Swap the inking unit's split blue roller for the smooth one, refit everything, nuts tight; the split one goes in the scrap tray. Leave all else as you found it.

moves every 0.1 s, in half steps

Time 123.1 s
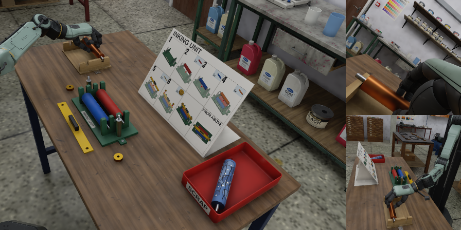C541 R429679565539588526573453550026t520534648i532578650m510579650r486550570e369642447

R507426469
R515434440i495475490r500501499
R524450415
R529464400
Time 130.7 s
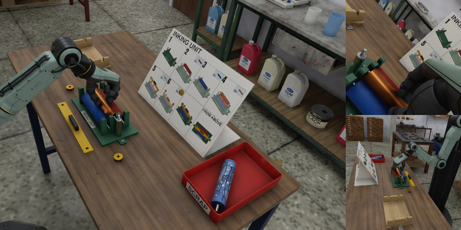C541 R460676464506600492569502572023t529534648i529578650m512575649r486552568e374657402

Rm495476486
R498500500t498538484i499481493m495481490
Rt499514496i500493498m499493497
Rt501499500i501500500m505501501
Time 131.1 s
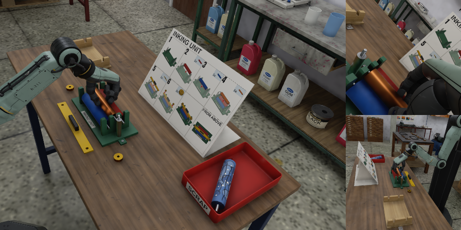C541 R460676464506600492569501572024t529534648i530579650m508575649r486552568e374657402

R500500500t500499500m503502501
Rt500499500i499500500
Ri499501500m502502500
Rt500498500i499503500m502504500
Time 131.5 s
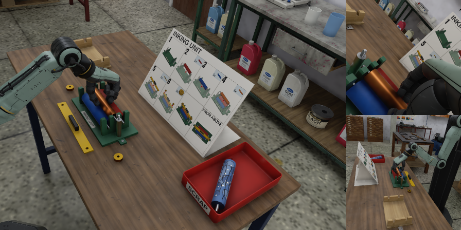C541 R460676464506600492569501572028t530532648i529581650m511577649r486552568e374657402

Rt496494500i500507500m501509500r500499503
R500498500t492490500i501511499m500512500r500497507
R500480500t492494501i501506500m499508501r500497508
R496464497t494500500i501500500m498501500r500498508
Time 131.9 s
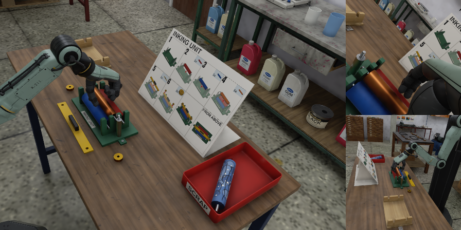C541 R459673464506600492569501572046t522524648i530590650m511588650r486548575e375657403

R477468485504506501500t497503500i501496500m497498500
R453488470505512503500t498503500i501500500r500500504
R435516460505516503500t499504500i500498500m498497500
R429538457505516503500i500496500m499496500
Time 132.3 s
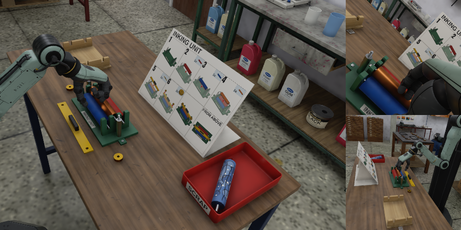C541 R449673457504600496576500565039t520528648i531587650m508585649r486548580e367658398

R431550457505516505500t500503500m500496500
R438546463507514506500t500503500i500496500m500496500
R453534472505512503500t500503500i500496500
R468524479502508502500t500504500i500498500
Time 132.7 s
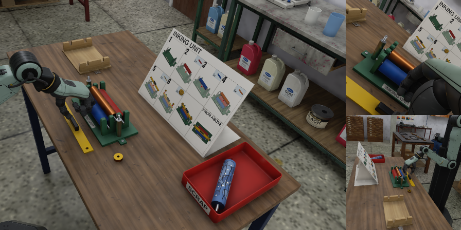C541 R436681449501600500582499557030t520531648i531582650m508580649r486548580e349658386

R482512490t501520495i499490498m500491497r500500497
R495504497t500501500i500498500m500500501r500501500
Rt501510498i499494499m500495499r500500499
Rt499490503i500504502m500505502r500500502
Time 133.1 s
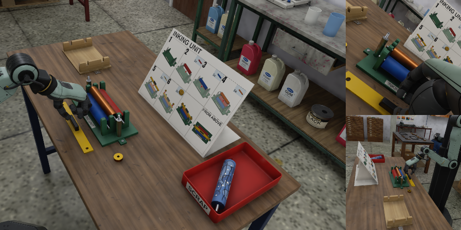C541 R435682449500600500582500557016t520541647i530576649m508576649r486549579e346658384

R500504500502502500500i500503501
R500516500502504500500m500504501r500500501
R500530500500504502500
R500534500500504502500t500499500
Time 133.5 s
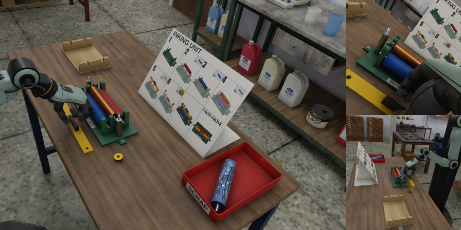C541 R435687449499600500584500555028t519533649i530580650m508580650r486548580e345658384

R500530500t500504500i500498500m500498500
R498518500t500507500i500494500m500495500
Rm500495500
Rt500506500i500494500m500495500
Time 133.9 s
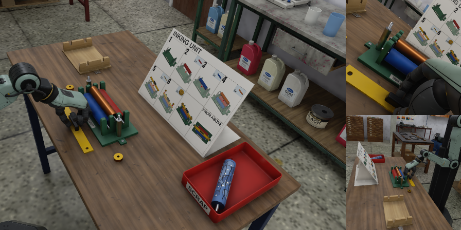C541 R435690449499600500584500554016t519539649i530574650m508575650r486548580e344657383

Rt500505500i500494500m500495500
Rt500505500i500494500m500495500
Rt500500499i500494500m500495500
Rt500506498i500496499m500498499
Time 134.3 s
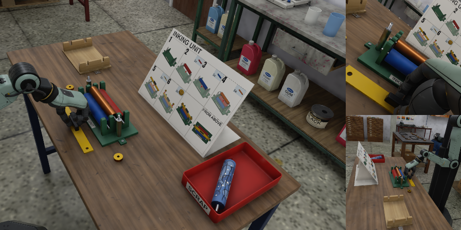C541 R435690449499600500584500554011t519540649i531570651m508571651r486548580e344657383

Rt502517494i499492496m500494496r500500497
Rt503529490i498489495m499491495r500500496
Rt503531488i497486494m499489494
Rt503529489m499488495r500500496
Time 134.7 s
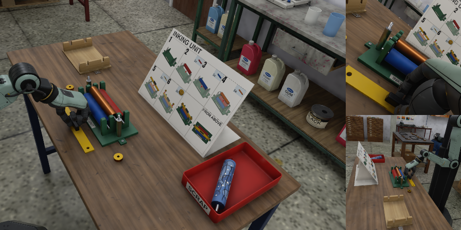C541 R435690449499600500584500554008t519543649i531570650m508571649r487548576e344657383

hold
R502496500t504528489r500500497
R500478500r500501497
R500454500
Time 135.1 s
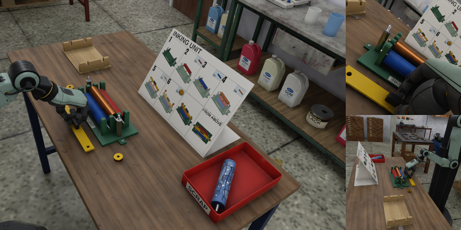C541 R435687449499600500584500554008t519543649i531570650m508571650r486549572e344657383

R500428500m499487494r500501497
R502410500
R509402506r500501497
R520406512
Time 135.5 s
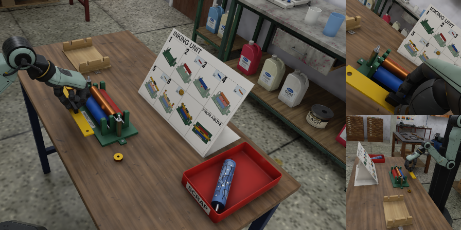C541 R436670449500600501584500554008t519543649i531570650m508571650r486550570e352659388

R547436530500498502500
R572468548500496502500r500501499
R583486554
R577492551500498500500
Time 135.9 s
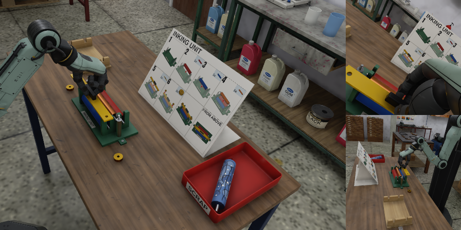C541 R451661459499600500583501556008t519543649i531570650m508571650r486551568e371658401

R559494539
R539496527
R520498512
hold
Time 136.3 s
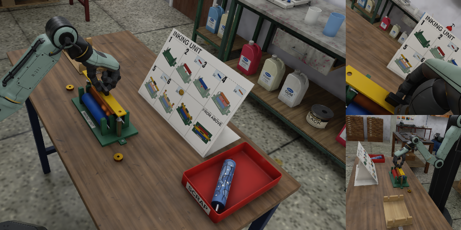C541 R459661464499600500583501556008t519543649i531570650m508571650r486551568e380655406

R500500500
hold
hold
R498504502500502498500
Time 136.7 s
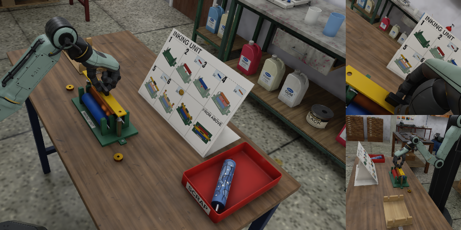C541 R459661465499600501583500556008t519543649i531570650m508571650r486551568e380656406

R496508501501504496500
R496508501
R498506502
R500506500
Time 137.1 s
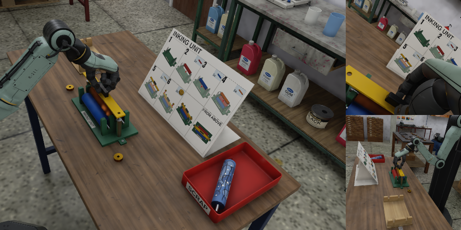C541 R458663465501600501584499555008t519543649i531570650m508571650r486551568e377656405

R500508500
R500510500
R498512500
R498514500
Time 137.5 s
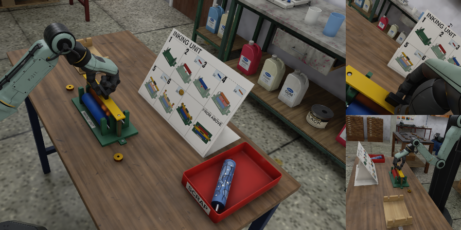C541 R458666465501600501584499555008t519543649i531570650m508571650r486551568e376657404

R500516500
hold
R500502500
hold
hold
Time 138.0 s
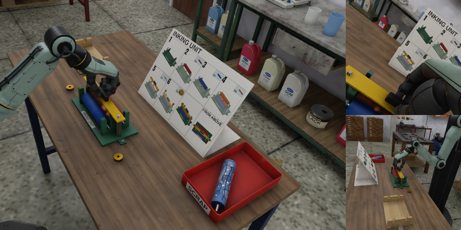C541 R458668465501600501584499555008t519543649i531570650m508571650r486551568e375657403

R500504500
R500510500t503521492i498489496m499490495
Rt501507498i499496499m500497499
Rt500499500i500501500m500501500
hold
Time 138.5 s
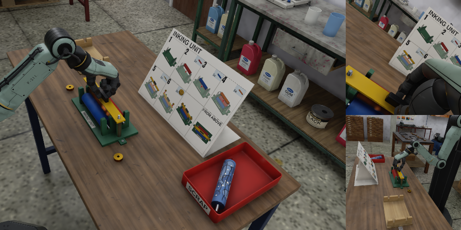C541 R458669465501600501584499555011t519542649i531571650m508572650r486551568e374657403

Ri500501500m500501500
Rt500499500i500501500m500501500
R500498500t500497500i500503500m500503500
R500478500t500492500i500507500m500507500r500499503
R501460494500502498500t501492500i500508500m500508500r500498507
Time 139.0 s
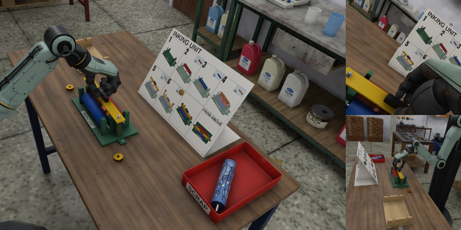C541 R458666465501600501584498555021t519536649i531576650m508577650r486551569e375657404

R513460466503508495500i500505500m500504500r500497508
R525472432504514489500t500498500i500501500r500498508
R531486410505518485500r500499505
R532496405506522483500r500500503
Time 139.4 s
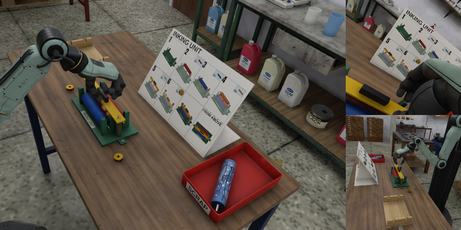C541 R464660450510599505589489545028t519533649i531579650m508580650r487548578e373657400

R534502405506522483500r500500502
R536502405506522483500
R536506405506522483500
R536512405503520486500t500499500i500501500m500501500
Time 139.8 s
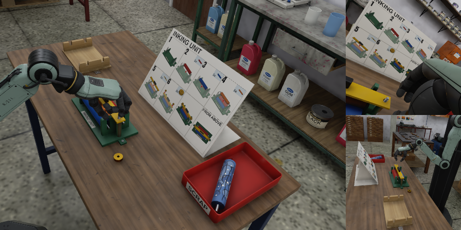C541 R473661429523597507593476529027t519533649i531579650m508580650r487548580e364659394

R534534413501512496500t500498500i500502500m500502500
R532556427496502509500t500499500i500501500m500501500
R524576454491492523500t500496500i500504500m500504500
R517582477490486529500t501499500i500501500m500501500
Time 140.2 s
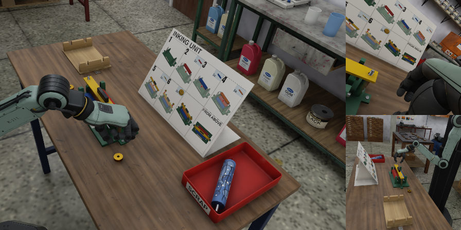C541 R478675416512599504594487531033t519530649i531582650m508582650r487548580e366659393

R508570491490486527500t501496500i500504500m500504500
R502548498494488521500i500503500
R500522500t500497500
R500506500498498502500
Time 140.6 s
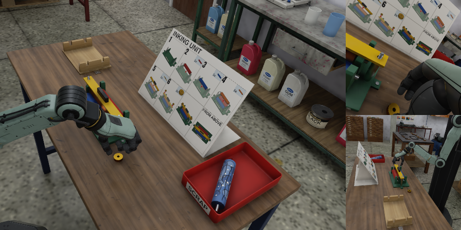C541 R479684415500600501592500538039t520527649i531585650m508585650r487548580e373658393

hold
R500498500500500500500
hold
R500502500
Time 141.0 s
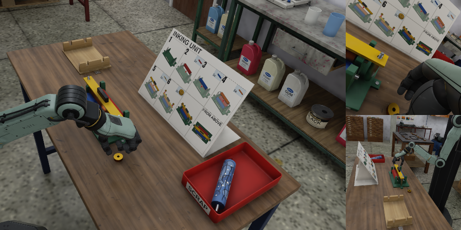C541 R479683415500600500592500538040t520527649i531585650m508585650r487548580e373658393

R498518500
R498534500
R498538500
R498532500t500503500i500497500m500498500
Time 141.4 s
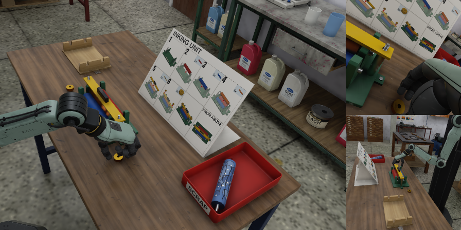C541 R478690415500600500592500538040t520527649i531585650m508585650r487548580e371658393

R500520500t500507500i500494500m500495500
Ri500494500
R500500500t500506500i500494500m500495500
Rt500505500i500494500m500495500
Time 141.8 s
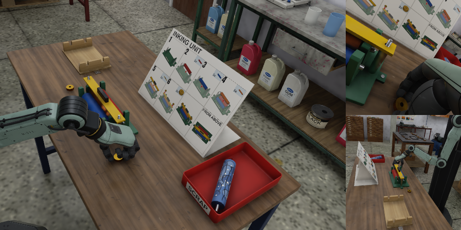C541 R478692415500600500592500538026t520533649i531578650m508580650r487548580e370658393

Rt500505500i500494500m500495500
Rt500500499i500496500m500495500
Rt500506498i499496499m500498499
Rt501518495i499491497m500493497r500501497
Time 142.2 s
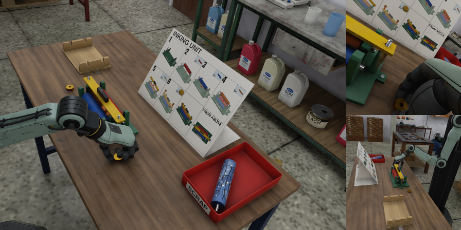C541 R478692415500600500592500538023t519534649i531575651m508576650r487548580e370658393

Rt503530490i498487495m500489495r500500496
Rt504532488i498485494m499487494
Rt504531489i497484494m499486494r500500497
Rr500500497
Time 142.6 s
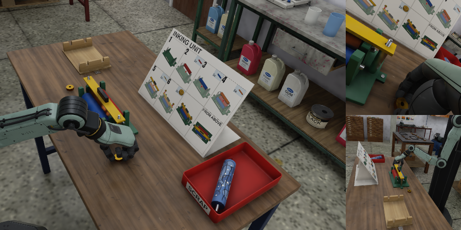C541 R478692415500600500592500538019t519537648i531575650m508576650r486549575e370658393

R500496500r500500497
R500478500r500501497
R500456500r500501497
R500430498
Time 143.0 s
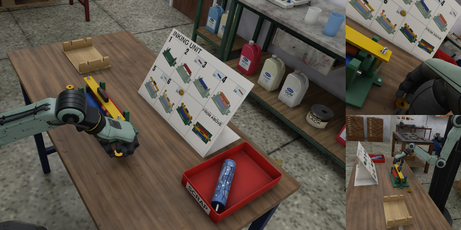C541 R478685415500600500592500538019t519537648i531575650m508576650r486549571e371658393

R500414500r500501497
R499408504500494500500
R500416510500486502500
R499434524500470502500r500501498
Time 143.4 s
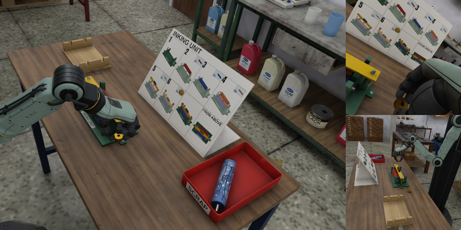C541 R478667416501600500589499545019t519537648i531575650m508576650r486550569e380656394

R498456538500454502500
R497478544500444502500
R496492548502440500500
R496498548502438500500
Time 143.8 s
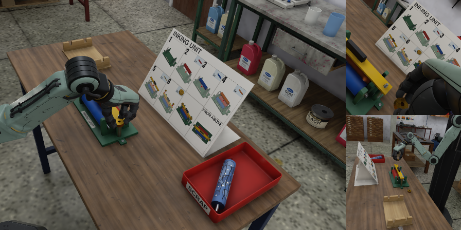C541 R477662426501600500563500578019t519537648i531575650m508576650r486551567e390654394

R496498548502438502500
R496498548502440502500
R496500546502442500500
R496500538502452500500
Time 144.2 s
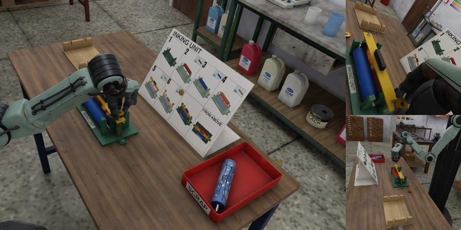C541 R476662436500600500523500597019t519537648i531575650m508576650r486551567e400650397

R496498528502464500500
R497498516500480500500
hold
hold
hold
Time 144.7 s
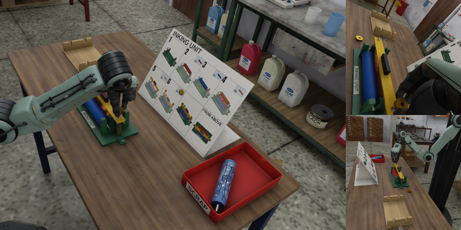C541 R476662439500600500511500599019t519537648i531575650m508576650r486551567e404648398

R500508500
R498514500
R498514500
R500510500t505530489r500501500
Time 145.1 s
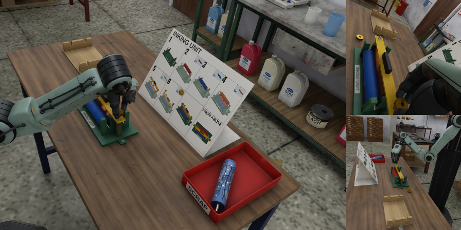C541 R476665439500600500511500599019t519537648i531575650m508576650r486551567e403648398

R500508500
R500510500
R500512500
R500514500
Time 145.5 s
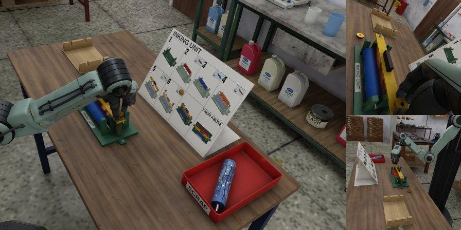C541 R476667439500600500511500599019t520537648i531575650m508576649r486552567e402649398

hold
R500504500
hold
hold
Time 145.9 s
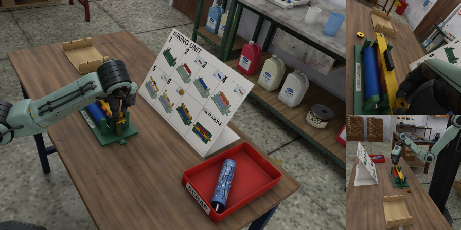C541 R476668439500600500511500599019t520537648i531575650m508575649r486552567e401649398

R500504500500540500500
R500504500500578500500
R498504500500588500500
R498504502500586500500
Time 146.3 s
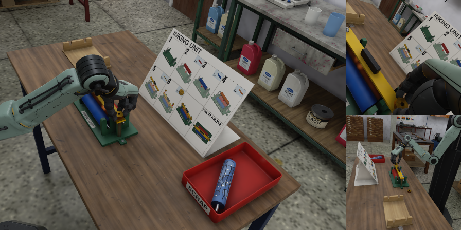C541 R476668439499600500560500580019t520537648i531575650m508575649r486552567e391653398

R500504500500584500500
R498504500498580500500
R498504500498564500500t502517495i499491497m500493497
R500504500500534500500t500502500i500499500m500499500
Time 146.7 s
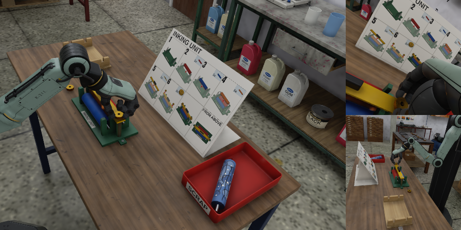C541 R475668439500600501592500540020t520537649i531575650m508576649r486552567e381656400

R502502500t500499500i500501500m500501500
R506500501
R512498513t500500499i499501500m500501500
R517496528t500500499i500501500
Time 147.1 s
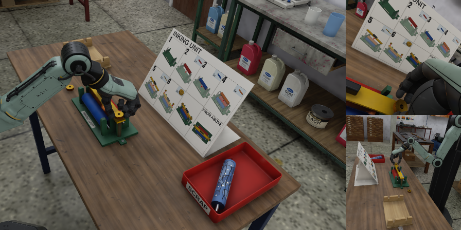C541 R477667440499600501592501538029t518529649i531576650m508577649r486552567e382656400

R521498535t501500499i500505500m500504500
R524500532i500505500m500504500r500498505
R526502522t501508499r500496508
R527502506500500498500t499510499r500497509
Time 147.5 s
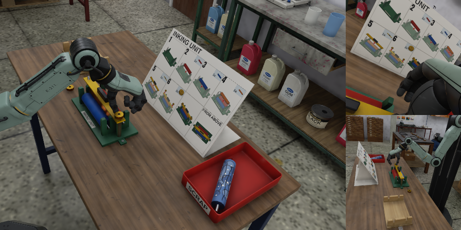C541 R481668446499600500592501538036t523526649i531581650m508581649r486549573e386654403

R526500491t497510499r500499507
R521500480
R512500470t492505499r500500503
R503500464t490499499m501501500
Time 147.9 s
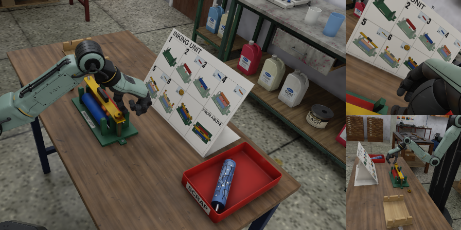C541 R485667443500600501592500538020t525542647i531581650m508581649r486549579e389654403

R494502462t489494500
R484502468t490488502
R475500481t494485503
R473500494t498485503
